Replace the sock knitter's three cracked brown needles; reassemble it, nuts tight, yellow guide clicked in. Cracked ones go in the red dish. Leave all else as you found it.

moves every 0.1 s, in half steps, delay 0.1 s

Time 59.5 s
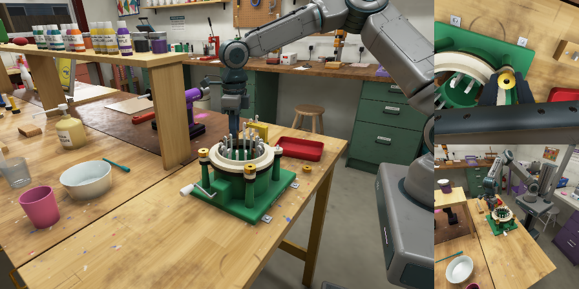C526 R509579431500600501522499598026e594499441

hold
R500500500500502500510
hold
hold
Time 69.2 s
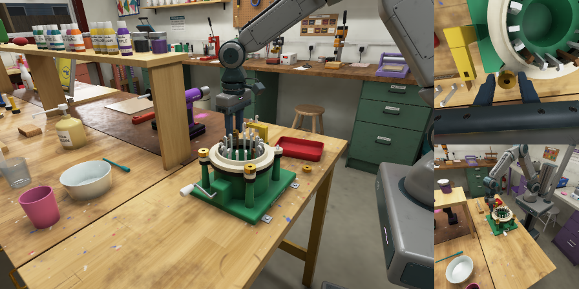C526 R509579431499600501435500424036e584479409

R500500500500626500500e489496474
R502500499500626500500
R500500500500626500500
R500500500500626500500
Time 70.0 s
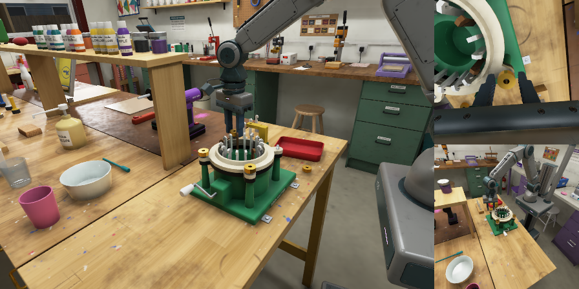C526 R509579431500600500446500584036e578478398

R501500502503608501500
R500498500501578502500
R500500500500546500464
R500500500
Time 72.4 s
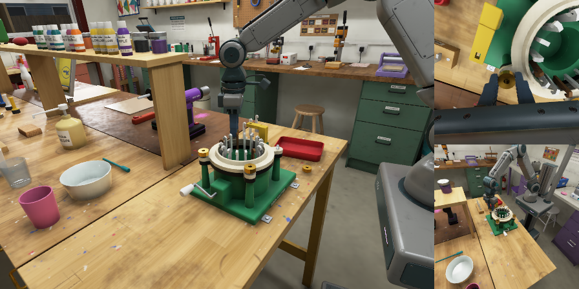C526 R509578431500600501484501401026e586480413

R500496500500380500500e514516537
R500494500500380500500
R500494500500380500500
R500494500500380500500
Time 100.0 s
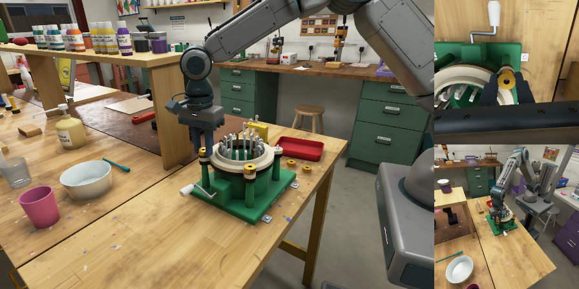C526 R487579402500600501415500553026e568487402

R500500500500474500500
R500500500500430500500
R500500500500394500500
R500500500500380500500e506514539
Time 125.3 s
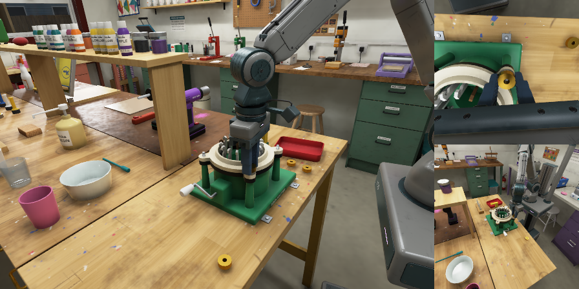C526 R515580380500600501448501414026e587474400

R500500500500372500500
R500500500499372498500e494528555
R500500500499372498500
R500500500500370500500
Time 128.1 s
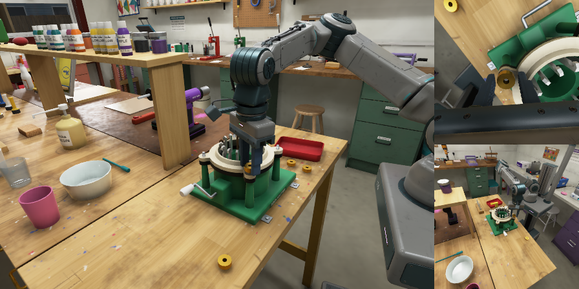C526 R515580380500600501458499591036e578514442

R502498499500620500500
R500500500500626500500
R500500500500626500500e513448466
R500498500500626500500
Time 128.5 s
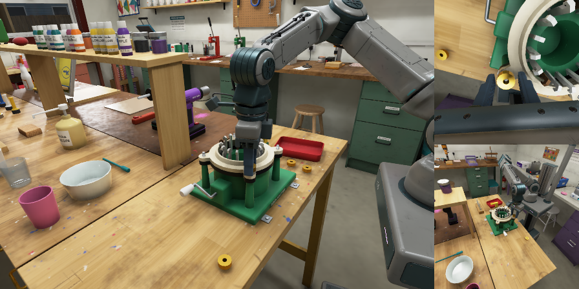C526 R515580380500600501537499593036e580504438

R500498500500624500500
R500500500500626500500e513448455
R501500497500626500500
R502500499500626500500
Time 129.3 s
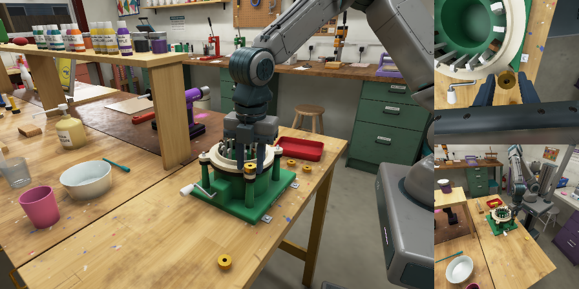C526 R515580380500600501585500447036e585484419

R500498500500626500500
R501500502500626500500
R500500500500624500500e504476450
R502500499500624500500
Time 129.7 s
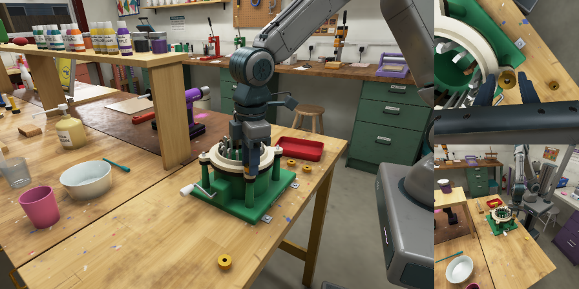C526 R515580380500600501513501401036e587477407

R500500500500626500500
R500498500500626500500e502484460
R500498500500624500500
R501500502500624500500
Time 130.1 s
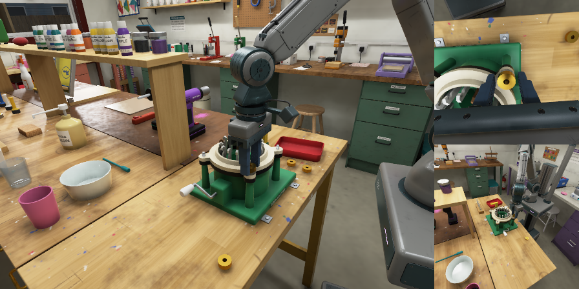C526 R515579380500600500432500426036e587473398

R500500500500626500500
R499500498500626500500e501494471
R500500500500624500500
R501500502500624500500
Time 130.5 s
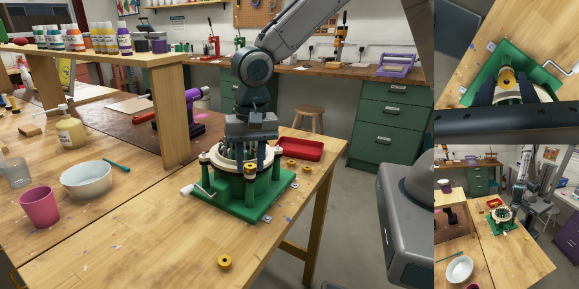C526 R515579380500600500400500505036e587471391

R500500500502626499500
R500500500502620499500
R500500500500594500500e501498487
R500498500501562502464
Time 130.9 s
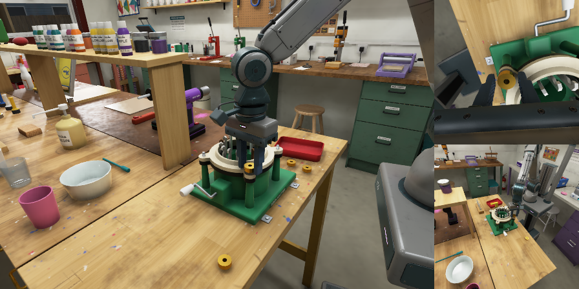C526 R515579380500600501437500578036e587470385

R502500499500532500500
R500500500
hold
R500500500500490500500
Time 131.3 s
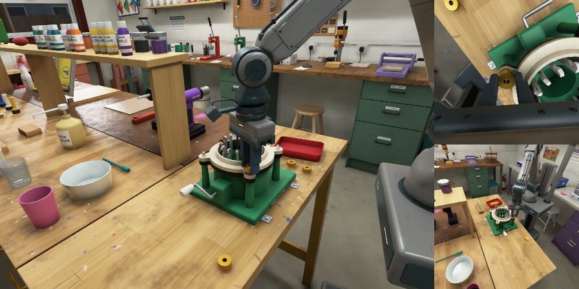C526 R515579380500600500454500589026e587470385

R500500500500450500500
R500500500500404500500
R500500500500378500500
R500500500500372500500e500504530
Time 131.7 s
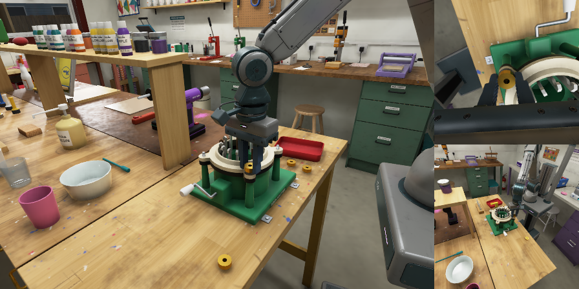C526 R515579380500600501421499561026e587470386

R500500500500370500500
R500500500500370500500
R500500500500372500500
R500500500499372498500e499510538
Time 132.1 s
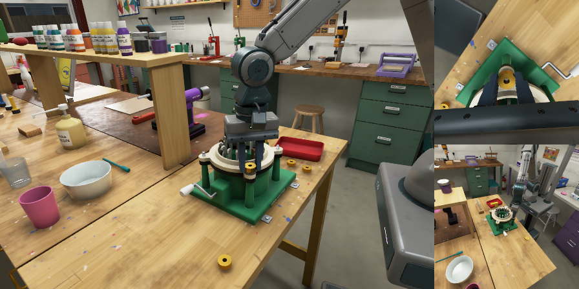C526 R515579380499600501403500476026e587471392

R502500499499372498500
R502500499500370500500
R502500499500370500500e499516546
R502500499499372498500
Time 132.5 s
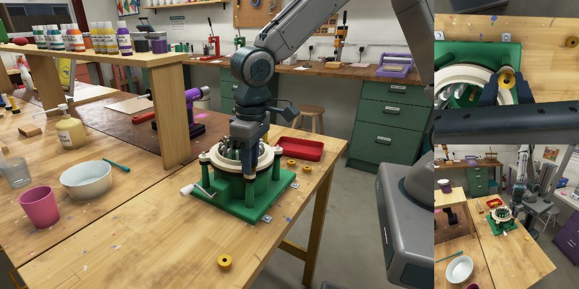C526 R515579380499600501458500409026e587473399

R502500499499372498500
R502500499500372500500e495526553
R503500501500370500500
R503500501499372498500
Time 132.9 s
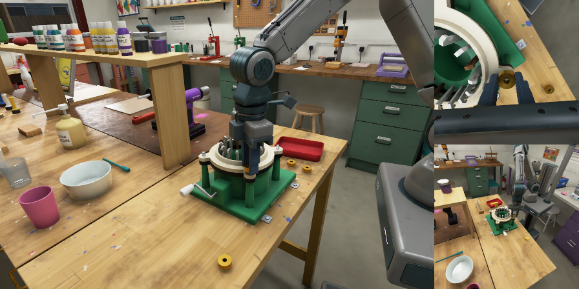C526 R515579380499600501534501406026e587478409

R501500502500372500500e491540559
R501500502500372500500
R501500502500370500500
R501500502502372499500e487550556
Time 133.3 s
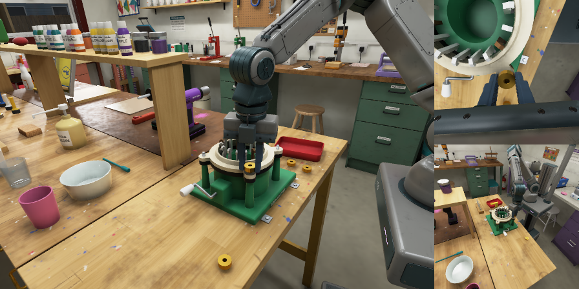C526 R515579380500600500598500479026e585485421

R501500502500372500500
R501500502500372500500
R501500502500372500500e484554544
R501500502500372500500
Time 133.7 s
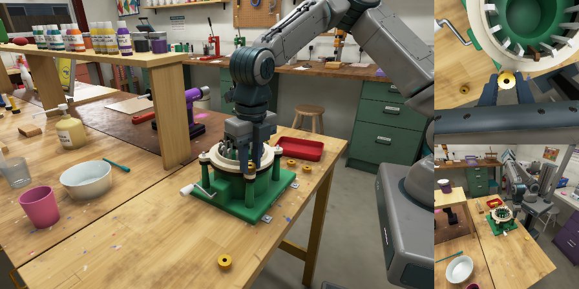C526 R515579380500600501584500554026e583495431

R501500502500370500500e482558538
R499500503500370500500
R499498503500372500500e482558530
R499498503500380500500
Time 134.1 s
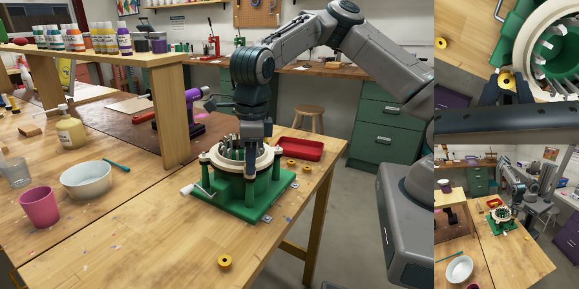C526 R516579380500600501498499600026e580507439

R500498500500420500500
hold
hold
hold
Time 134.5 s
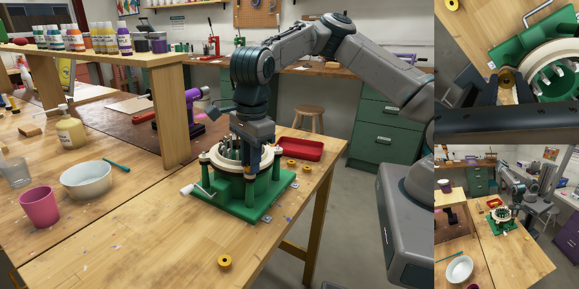C526 R516579380500600501454500589026e578514442

R500500500500500500510
hold
hold
R500500500
R500500500500526500500
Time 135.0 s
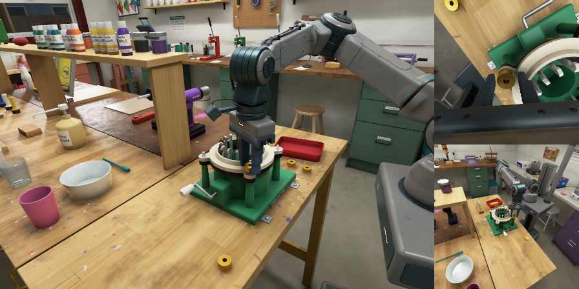C526 R515579380500600501454500589036e578514442

R500500500500572500500e508472488
R500498500500610500500
R502498499500624500500e514448472
R500500500500626500500
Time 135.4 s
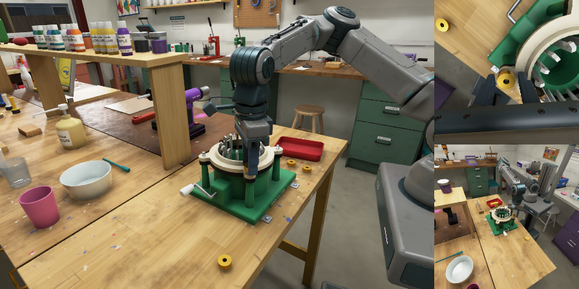C526 R515579380500600501494499600036e579508440

R500500500500626500500e513448466
R500500500500626500500
R500500500500624500500
R500500500500624500500e515450454
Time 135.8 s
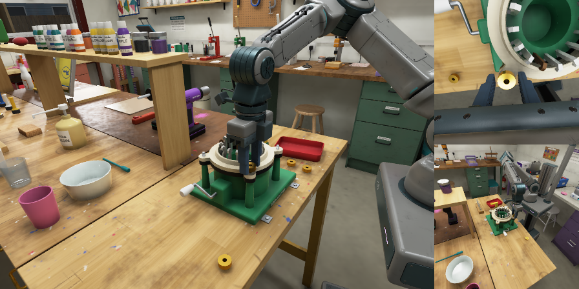C526 R515579380500600501565499576036e582498433

R500498500500626500500
R500498500500626500500
R502498499500626500500e510454448
R500500500500624500500
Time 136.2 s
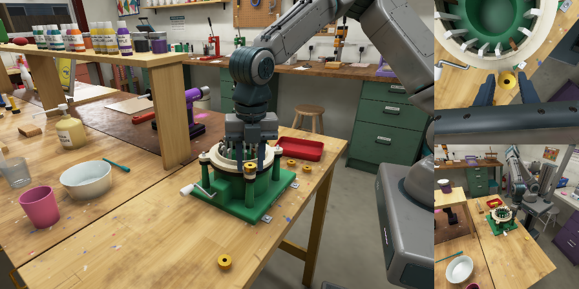C526 R515579380500600501599500487036e585487423

R500500500500624500500
R500500500500626500500e506466445
R502500499500626500500
R501500502500624500500
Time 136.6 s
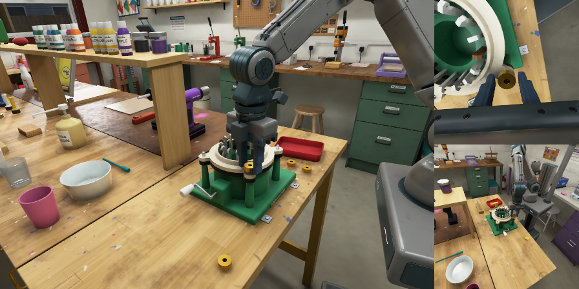C526 R515579380500600501554501416036e586479412

R500498500500624500500e503478453
R499498498500626500500
R500500500500626500500
R500500500500624500500
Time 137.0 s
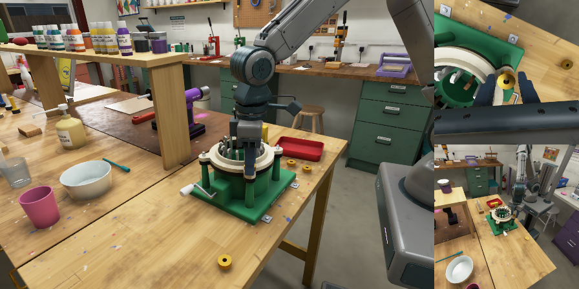C526 R515579380500600501481501402036e587474402

R500500500500624500500e503490466
R501500502500626500500
R501500502500626500500
R500500500500624500500
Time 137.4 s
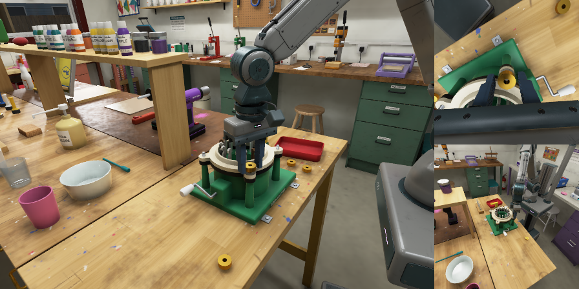C526 R515579380500600501408500462036e587472394

R499500498500624500500e500494474
R500500500500626500500
R500500500500626500500
R500500500500608500500
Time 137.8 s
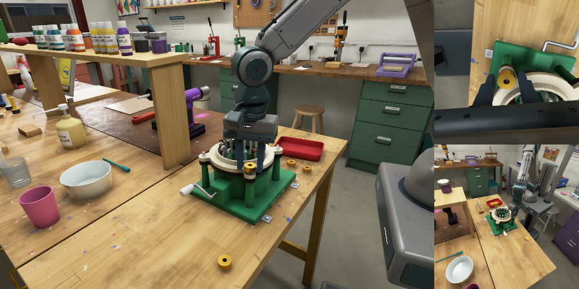C526 R515579380500600500411500546036e587471388

R500500500502578499500
R501500502502546499464
R500500500501520502500
hold
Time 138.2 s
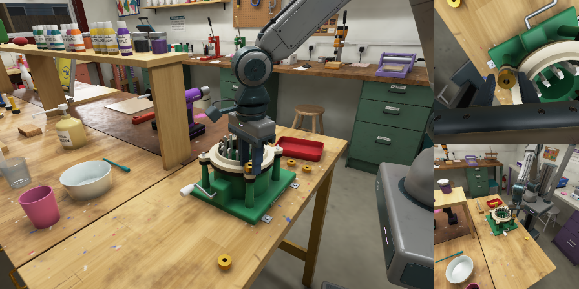C526 R515579380500600500452500588028e587470384

hold
R500498500500474500500e501502513
R500498500500428500500
R500498500500392500500
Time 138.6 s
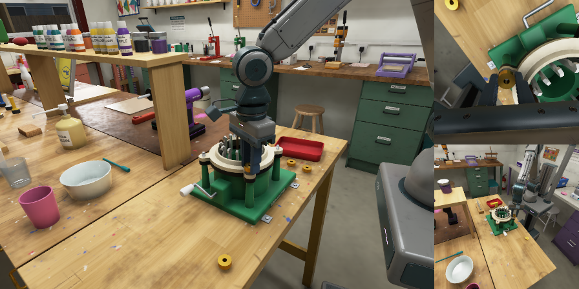C526 R515579380500600500450499586026e587470385

R500498500500378500500
R500498500500376500500
R500498500500376500500e500506530
R500496500500378500500
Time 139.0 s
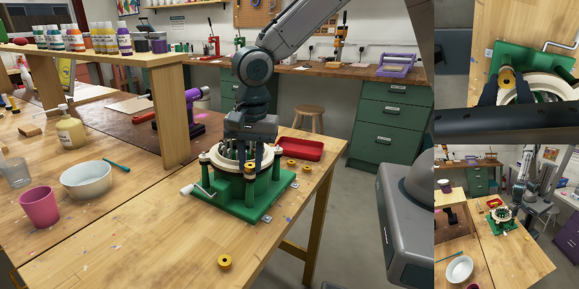C526 R515579380500600501406499535026e587471389

R500496500500378500500
R502496499500376500500
R502496499500376500500e499510538
R502496499500376500500
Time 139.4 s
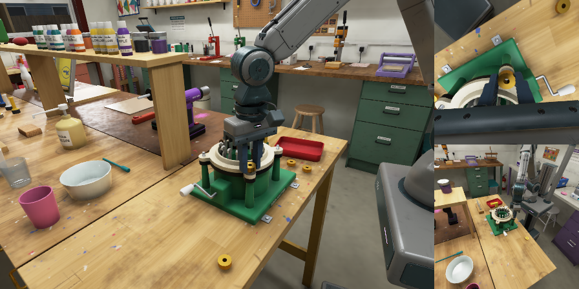C526 R515579380499600501418500443026e588472395

R502496499500378500500
R502494499500378500500e500518544
R502494499500376500500
R503494501500376500500
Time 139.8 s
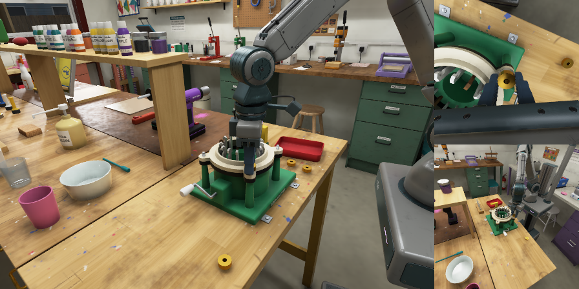C526 R515579380500600501490501401026e587475404

R503494501500378500500e494526551
R503494501500378500500
R503492501500376500500
R501492502502376499500e492540556
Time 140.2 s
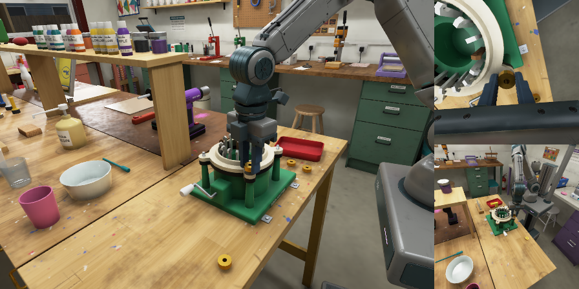C526 R515579380500600500569500427026e586480414

R501492502500378500500
R501492502500378500500
R501492502500378500500
R501492502500376500500e489550549
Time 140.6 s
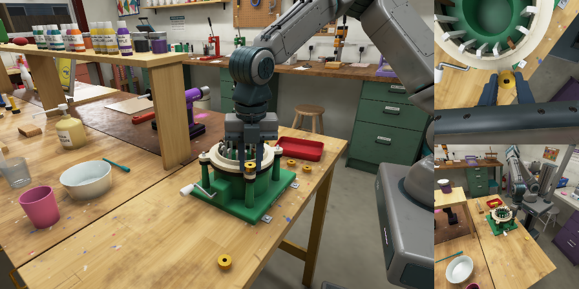C526 R515579380500600501600500505026e584489425

R501492502500376500500e486554548
R501490502500378500500e486554543
R499490503500378500500e486552539
R499490503500378500500e487552534
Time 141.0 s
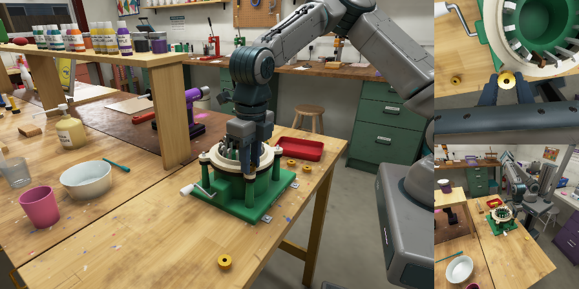C526 R516579380500600501562499579026e582499434

R499490503500376500500e487550530
R499490503500376500500e487548525
R498490501500376500500e486548523
R498490501500402500500e488538516
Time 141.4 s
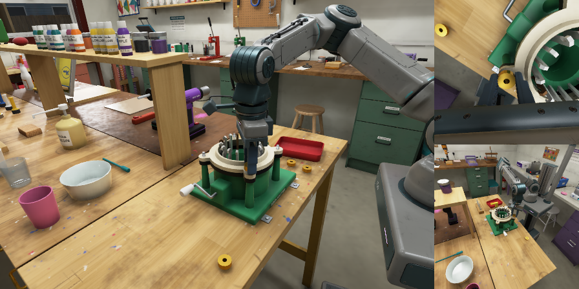C526 R516579380501600501481499598026e579510441

R500490500500448500500
R500492500
hold
hold
